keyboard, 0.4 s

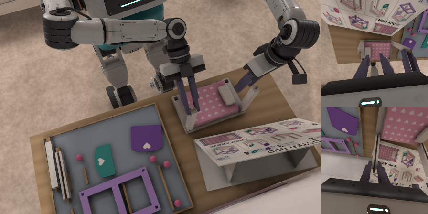R 92 773 326, 25 70 -67, 94 0 35, 21. L 253 718 384, -19 98 3, -85 -15 -51, 39. Base. Camera 963, -1 92 40, 100 1 0

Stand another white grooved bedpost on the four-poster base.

R> z19
